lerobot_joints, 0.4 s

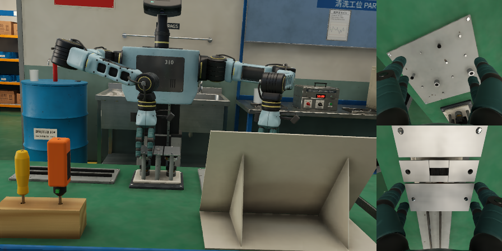R joints 99 21 -107 100 96 -75 78, 427 -25 103, 0 0 -100, 100 0 0, 109, tips 18 -62 131, 19 63 131, -19 63 131, -19 -62 131. L joints 78 73 -80 101 -94 89 4, 462 376 125, 0 0 -100, 92 -40 0, 108, tips 18 64 132, 19 -61 133, -19 -63 133, -19 60 133. Torso joints 741. Base. Camera 1563 62 415, -98 4 -19, 4 100 5
{"right_j1.pos": 98.7, "right_j2.pos": 20.7, "right_j3.pos": -107.0, "right_j4.pos": 100.5, "right_j5.pos": 95.7, "right_j6.pos": -75.0, "right_j7.pos": 77.6, "right_grip.pos": 97, "right_thumb_x.pos": 18.5, "right_thumb_y.pos": -62.2, "right_thumb_z.pos": 131.2, "right_index_x.pos": 18.6, "right_index_y.pos": 62.8, "right_index_z.pos": 131.1, "right_middle_x.pos": -18.6, "right_middle_y.pos": 62.5, "right_middle_z.pos": 131.0, "right_ring_x.pos": -18.6, "right_ring_y.pos": -62.2, "right_ring_z.pos": 131.1, "left_j1.pos": 78.1, "left_j2.pos": 72.8, "left_j3.pos": -79.8, "left_j4.pos": 100.7, "left_j5.pos": -93.8, "left_j6.pos": 89.4, "left_j7.pos": 4.1, "left_grip.pos": 97, "left_thumb_x.pos": 18.3, "left_thumb_y.pos": 63.7, "left_thumb_z.pos": 132.3, "left_index_x.pos": 18.6, "left_index_y.pos": -60.5, "left_index_z.pos": 132.8, "left_middle_x.pos": -18.6, "left_middle_y.pos": -62.8, "left_middle_z.pos": 132.7, "left_ring_x.pos": -18.6, "left_ring_y.pos": 60.3, "left_ring_z.pos": 133.0, "t1.pos": 740.6, "forward.pos": 0.0, "left.pos": 0.0, "turn_left.pos": 0.0}

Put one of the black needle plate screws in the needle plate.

{"right_j1.pos": 100.2, "right_j2.pos": 21.4, "right_j3.pos": -105.7, "right_j4.pos": 101.1, "right_j5.pos": 97.2, "right_j6.pos": -76.7, "right_j7.pos": 77.3, "right_grip.pos": 97, "right_thumb_x.pos": 18.5, "right_thumb_y.pos": -61.9, "right_thumb_z.pos": 131.2, "right_index_x.pos": 18.6, "right_index_y.pos": 62.7, "right_index_z.pos": 131.1, "right_middle_x.pos": -18.6, "right_middle_y.pos": 62.4, "right_middle_z.pos": 131.1, "right_ring_x.pos": -18.6, "right_ring_y.pos": -62.3, "right_ring_z.pos": 131.0, "left_j1.pos": 78.1, "left_j2.pos": 72.8, "left_j3.pos": -79.8, "left_j4.pos": 100.7, "left_j5.pos": -93.8, "left_j6.pos": 89.4, "left_j7.pos": 4.1, "left_grip.pos": 82, "left_thumb_x.pos": 18.3, "left_thumb_y.pos": 54.0, "left_thumb_z.pos": 130.8, "left_index_x.pos": 18.6, "left_index_y.pos": -53.5, "left_index_z.pos": 131.0, "left_middle_x.pos": -18.6, "left_middle_y.pos": -53.7, "left_middle_z.pos": 130.8, "left_ring_x.pos": -18.6, "left_ring_y.pos": 54.3, "left_ring_z.pos": 131.1, "t1.pos": 740.7, "forward.pos": -0.1, "left.pos": -0.1, "turn_left.pos": 0.0}
